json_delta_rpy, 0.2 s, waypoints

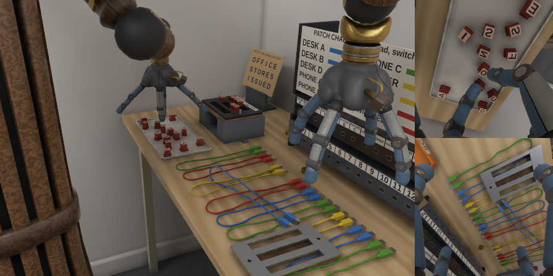R 359 -498 217, 0 0 -100, 0 100 0, 195, tips 0 -110 179, 109 0 179, 0 109 179, -109 0 179. L 460 214 71, 0 0 -100, -66 -75 0, 21, tips 0 21 179, 146 0 157, 0 -20 179, -146 0 157. Camera -273 -792 550, 62 66 -42, 73 -69 0

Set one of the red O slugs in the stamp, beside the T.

{"right": {"position": {"x": 0.1, "y": -0.3, "z": -0.3}, "thumb": {"thumb_x": 0.0, "thumb_y": 0.1, "thumb_z": 0.0}, "middle": {"middle_x": 0.0, "middle_y": -0.1, "middle_z": 0.0}}, "left": {"position": {"x": 0.0, "y": 0.6, "z": -12.2}, "rotation": {"roll": 0.0, "pitch": 0.0, "yaw": -1.5}, "thumb": {"thumb_x": 0.0, "thumb_y": 0.0, "thumb_z": 0.1}, "index": {"index_x": -0.7, "index_y": 0.0, "index_z": 0.7}, "middle": {"middle_x": 0.0, "middle_y": 0.5, "middle_z": 0.1}, "ring": {"ring_x": 0.1, "ring_y": 0.0, "ring_z": 0.1}}}
